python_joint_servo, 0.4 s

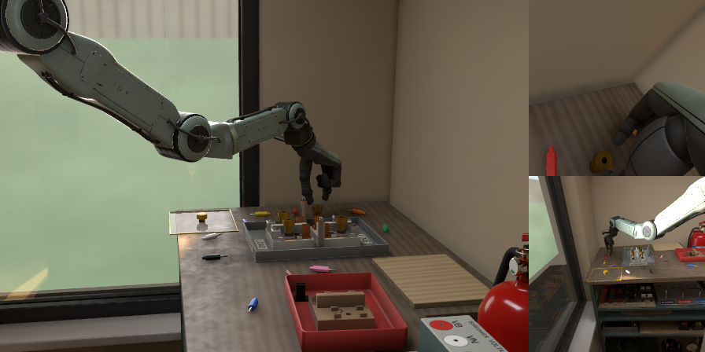R joints -35 49 49 -6 -61 9, 740 455 58, 1 0 -100, 90 44 1, 21, tips 19 28 148, 20 84 150, 8 53 89, -13 48 80. Torso joints 640. Base. Camera 219 -1144 500, 22 95 -22, 97 -23 0
arm.servo_j([-0.604, 0.858, 0.850, -0.105, -1.062, 0.164])
arm.gripper.move(0.021)
arm.move_thumb(0.019, 0.028, 0.148)
arm.move_index(0.020, 0.084, 0.150)
arm.move_middle(0.008, 0.053, 0.089)
arm.move_ring(-0.013, 0.048, 0.080)
torso.move(0.640)
base.move(0.000, 0.000, 0.000)

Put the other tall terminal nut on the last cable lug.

arm.servo_j([-0.602, 0.870, 0.754, -0.101, -0.990, 0.160])
arm.move_index(0.019, 0.084, 0.150)
